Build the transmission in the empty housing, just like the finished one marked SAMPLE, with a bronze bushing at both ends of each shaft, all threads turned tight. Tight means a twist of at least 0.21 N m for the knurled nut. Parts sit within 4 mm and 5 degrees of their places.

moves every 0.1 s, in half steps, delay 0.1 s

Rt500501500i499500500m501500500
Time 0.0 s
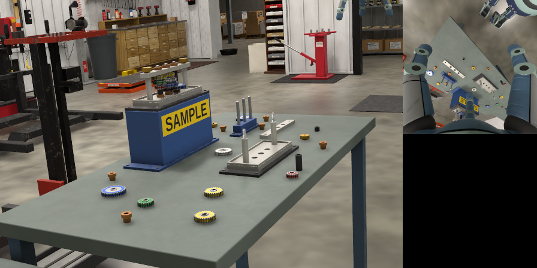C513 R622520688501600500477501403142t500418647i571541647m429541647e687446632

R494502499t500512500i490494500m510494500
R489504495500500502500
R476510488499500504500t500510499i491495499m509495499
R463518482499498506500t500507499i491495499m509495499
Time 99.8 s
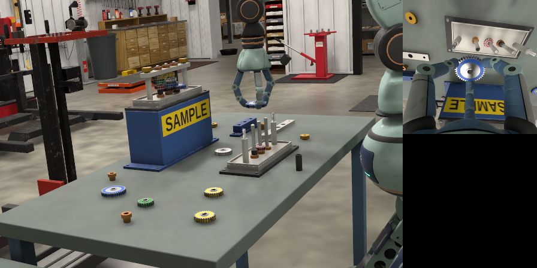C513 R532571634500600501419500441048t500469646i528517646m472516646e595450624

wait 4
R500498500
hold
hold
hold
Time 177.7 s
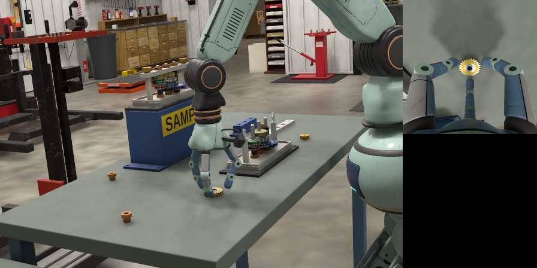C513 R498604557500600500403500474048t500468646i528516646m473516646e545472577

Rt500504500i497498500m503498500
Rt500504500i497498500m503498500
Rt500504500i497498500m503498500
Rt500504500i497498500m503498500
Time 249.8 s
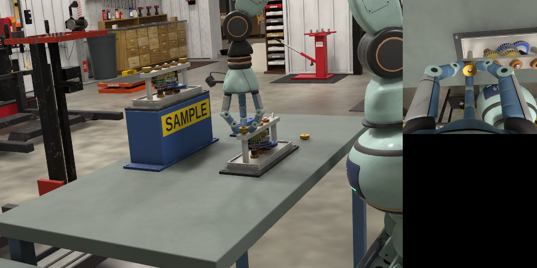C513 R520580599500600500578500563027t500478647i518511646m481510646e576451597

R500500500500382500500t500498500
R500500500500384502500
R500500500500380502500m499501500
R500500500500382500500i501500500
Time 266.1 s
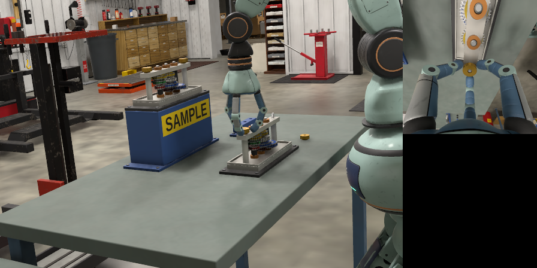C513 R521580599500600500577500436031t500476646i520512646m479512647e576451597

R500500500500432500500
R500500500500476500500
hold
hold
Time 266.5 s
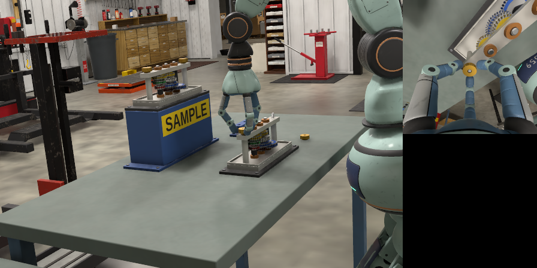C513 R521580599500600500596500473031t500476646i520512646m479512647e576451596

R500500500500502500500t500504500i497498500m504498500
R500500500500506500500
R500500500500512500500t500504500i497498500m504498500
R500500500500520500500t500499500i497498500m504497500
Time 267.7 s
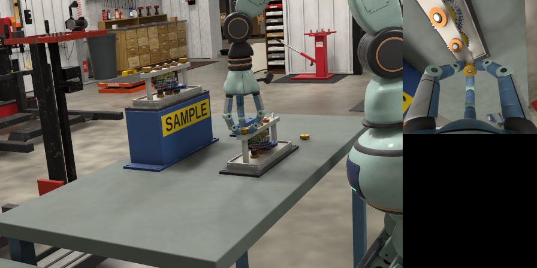C513 R521581599500600500486500401023t500480646i517509646m484510646e576451597

R500500500500608500500
R500498500500608500500
R500498500500608500500
R500500500498608500500
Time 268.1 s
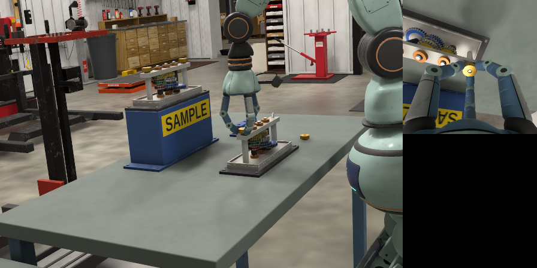C513 R521581599500600500418500442023t500480646i517510646m484510646e576451596

R500500500498608500500
R500498500500608500500
R500498500500608498500m506493497
R500500500498608500500
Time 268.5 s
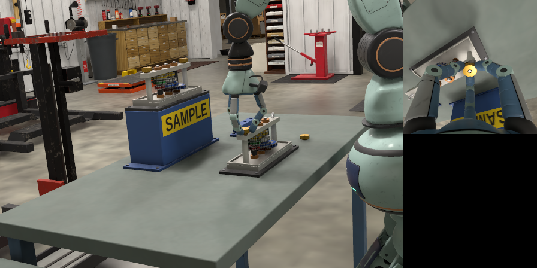C513 R520581599500600500402500519023t500480646i517510646m483510646e576452596

R500500500500608500500
R502498500500608500500
R500498500500608500500
R500500500500602500500
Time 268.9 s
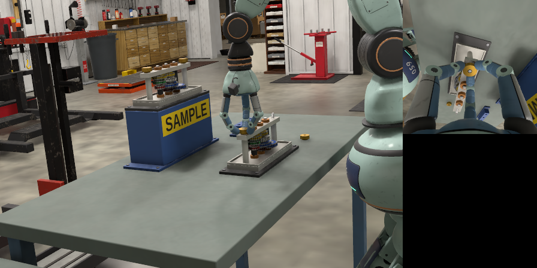C513 R520580599500600500446500584024t500480646i518508646m484511647e576451596

R500500500500564500500
hold
Ri491500497m505492496
hold
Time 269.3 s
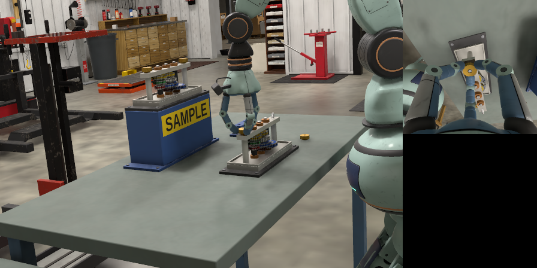C513 R521581599500600500472500596023t500481646i518508646m484511646e576451596

Rt500509496i487499495m509489494
Rt500518491i476493487m520483486
Rt500528483i465486475m531477473
R500498500500502500500t500529482i464485473m533476471
Ri464485473
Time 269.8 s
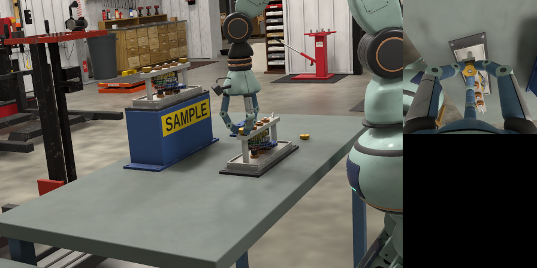C513 R521581599500600500472500596020t500482645i517507645m485510646e576452596

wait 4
R500496502
hold
Ri463486473m531475472
hold
hold
R502496500500512500500
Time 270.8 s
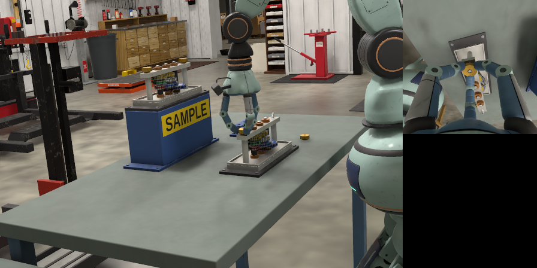C513 R520581599500600500472500596020t500482645i516508645m484509646e576452597

R502496500500524500500
R501496502500528500500
R503496503500528500500
R504496501500530500500i464487473
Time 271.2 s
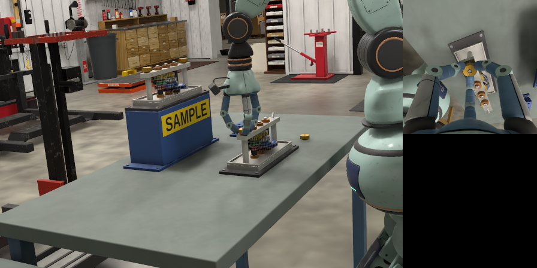C513 R520581599500600500487500599020t500482645i516508645m485509646e576451597

R504496501500530500500
R504496501500530500500
R506496501500528500500
R506496501500530500500i462489473m530474472
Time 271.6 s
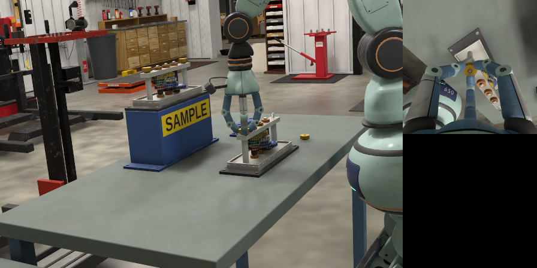C513 R521581599500600500508500600020t500482645i518507645m486511645e576451597

R504496501500528500500
R504496501500518500500t501528482i460491472m527472472
hold
hold
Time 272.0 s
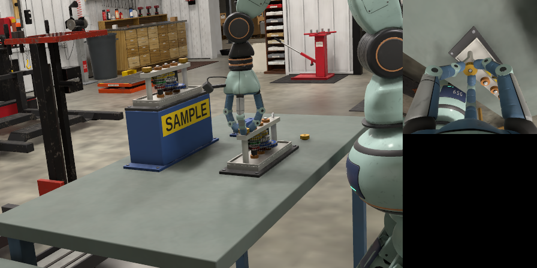C513 R521581599499600500523500597021t500482645i519506645m487511645e576451596

R503496503500510498500t501528482i459492471m527471472
R504496501500518498500
R504496501500514500500
Rt501528483i459493472m526469472
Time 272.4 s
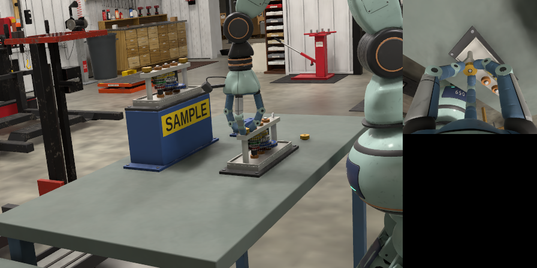C513 R521581599500600500529500596021t500482645i518505645m487512645e576451596

Rt501528482i459494472m527468471
hold
Rt501522488i466493479m525475478
Rt500508497i489497495m509491495
R506494501t500499500i501501500m499500500
R506486501t500497500i502502500m497501500
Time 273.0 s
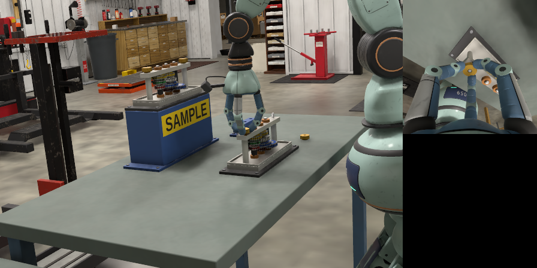C513 R521580599500600500530500595023t500480646i520504646m487513646e577451596

R504476501t500496500i503504500m495502500
R503464503t500490500i507508500m488504500
R506454510500496500500t500491500i507508500
R515462529500480500500i504507501m492501500
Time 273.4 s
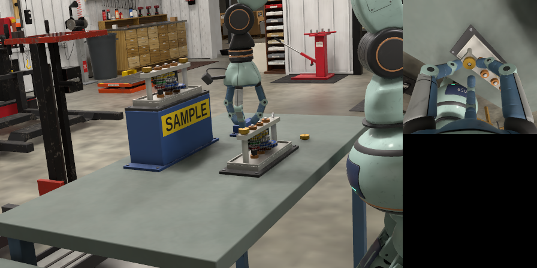C513 R522573600500600500530500596041t500471646i526512646m477516646e583449596

R524476550500466500500
R531488564500450498500
R536496569500438498500
R536500567500432500500
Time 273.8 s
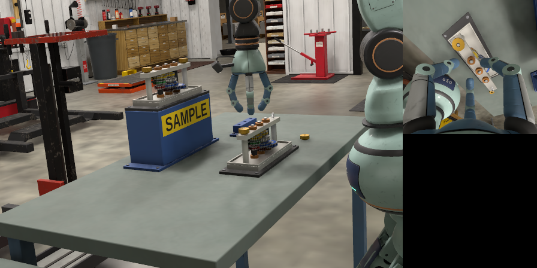C513 R528569613500600500495500600046t500469646i527515647m474516646e589448597

R537502565502428500500
R536504561502428500500
R535508556502426499500
R534510554502426499500
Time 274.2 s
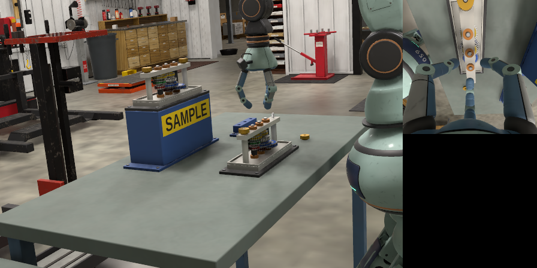C513 R537570626500600499444500583046t500469646i527515647m474516646e591447597

R534510552502428500500
R535512550502428500500
R537514551502426499500
R537516551502428499500
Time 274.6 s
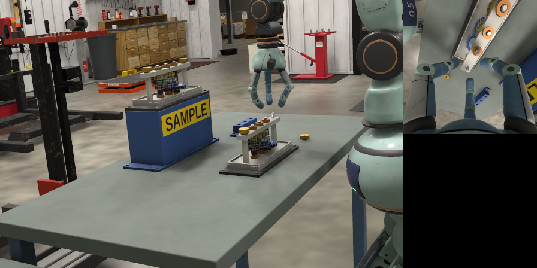C513 R544573637500600499409500541046t500469646i527515647m474516646e590448599

R537518549502428500500
R541522550502426500500
R542524552502428499500
R544528553502426499500
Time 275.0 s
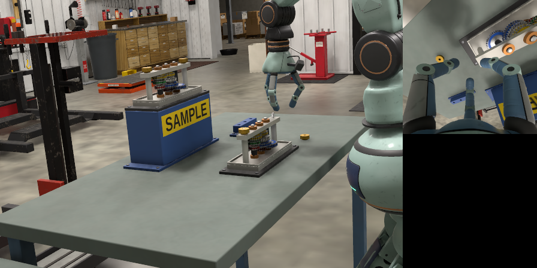C513 R553577648499600499401499488046t500469646i527515647m474516646e587449604

R546536555502428499500
R552544557502430499500
R554550557502436499500
R549550550502450499500
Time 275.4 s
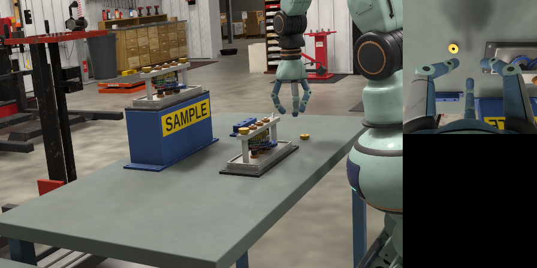C513 R564586660500600499420499440046t500469646i527515647m474516646e583452616

R540548539502462499500
R525536525502478499500
R513524514502490500500
R507512506502496500500
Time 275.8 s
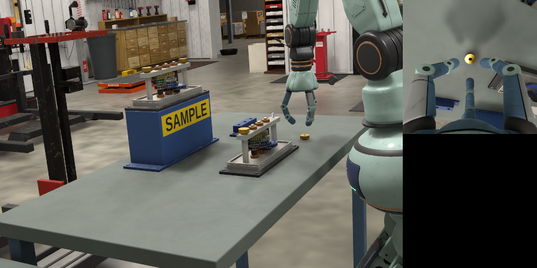C513 R570594666500600500433500426046t500469646i527515647m474516646e581456626

hold
R500500500
hold
hold
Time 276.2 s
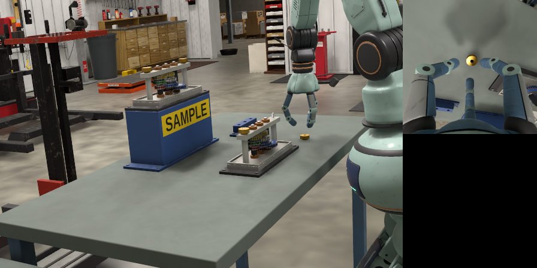C513 R570595666500600500433500425046t500469646i527515647m474516646e581456626

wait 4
R500502500
hold
hold
hold
R499522496t500504500i496498500m503498500
